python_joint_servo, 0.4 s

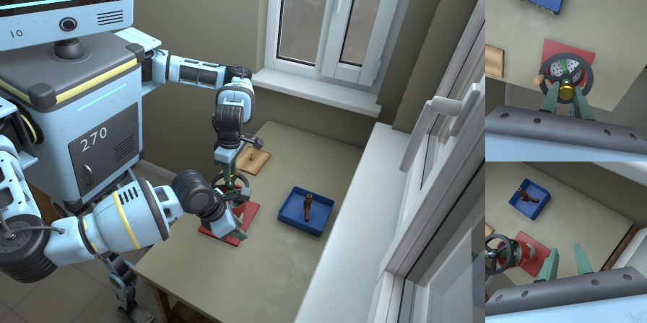R joints 93 29 -80 88 -103 64 13, 580 -62 236, 33 40 -86, 73 -69 -4, 30. L joints 90 32 -77 105 -99 98 76, 443 127 214, 0 -1 -100, 9 -100 1, 27. Torso joints 496. Base. Camera 808 -501 877, -35 68 -64, 88 47 2
right.servo_j([1.625, 0.513, -1.398, 1.542, -1.793, 1.115, 0.223])
right.gripper.move(0.030)
left.servo_j([1.575, 0.565, -1.346, 1.832, -1.722, 1.714, 1.322])
left.gripper.move(0.027)
torso.move(0.496)
base.move(0.000, 0.000, 0.000)

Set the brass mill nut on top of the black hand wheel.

left.servo_j([1.561, 0.566, -1.354, 1.829, -1.737, 1.700, 1.317])
left.gripper.move(0.000)
